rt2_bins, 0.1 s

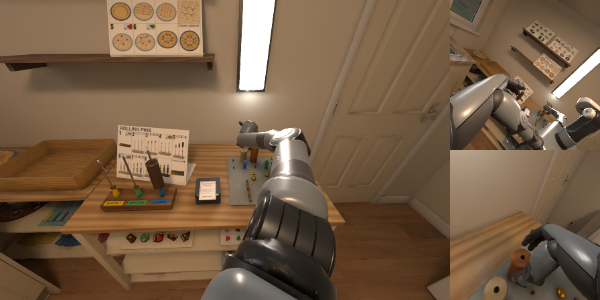R 317 -900 122, 25 -21 -94, -66 -75 -1, 61, tips 17 8 124, 27 86 125, 6 85 125, -13 40 67. L 170 293 632, -27 -93 -24, -96 28 -1, 96, tips 17 13 122, 29 -106 123, 6 -107 125, -18 -107 121. Base. Head -62 34. Camera 92 -79 662, 39 -73 -56, -88 -47 0

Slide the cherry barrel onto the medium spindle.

0 129 127 127 128 128 128 108 128 133 128 128 125 129 128 126 128 128 128 127 128 128 128 128 128 128 0 128 128 128 128 128 128 128 128 128 128 128 128 128 128 128 128 128
